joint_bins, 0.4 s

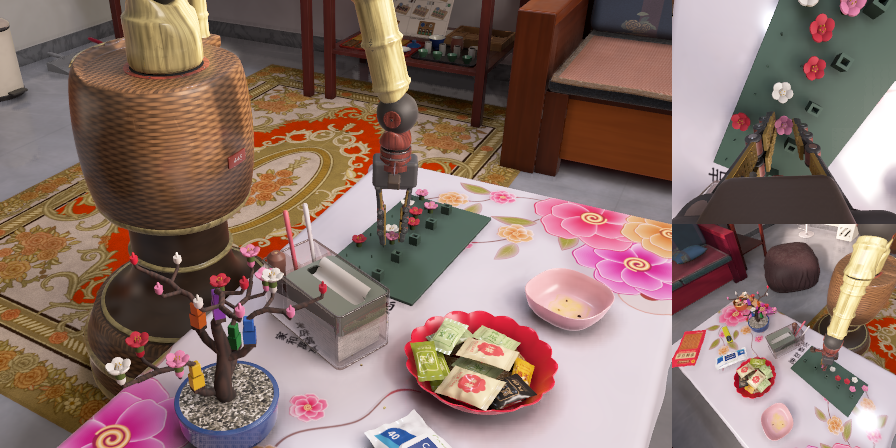R joints -10 40 43 82 1 14 -107, 539 89 49, -1 0 -100, 90 44 -1, 27. Torso joints 68. Base. Camera 1082 -1112 855, -42 75 -51, 87 49 -1

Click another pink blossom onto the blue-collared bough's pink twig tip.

149 107 124 141 128 139 107 45 128 128 128 128
